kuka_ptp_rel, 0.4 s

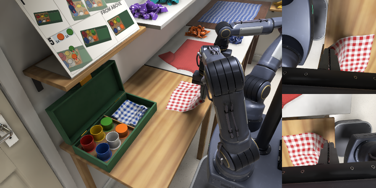R joints -61 -28 -42 122 -37 89 -63, 261 -290 134, 0 0 -100, -100 -1 0, 2. L joints -41 22 21 107 -18 72 -20, 260 -45 134, 0 0 -100, 100 0 0, 2. Torso joints 330. Base. Camera 93 744 802, 42 -65 -64, -87 -49 -8

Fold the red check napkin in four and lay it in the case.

R: PTP_REL {A1 -1.38, A2 2.91, A3 -2.97, A4 -1.36, A5 0.57, A6 -1.80, A7 -1.65}
R: GRIP(0.6)
L: PTP_REL {A1 1.02, A2 0.77, A3 -0.51, A4 -0.81, A5 -0.29, A6 0.00, A7 -1.18}
L: GRIP(1.4)
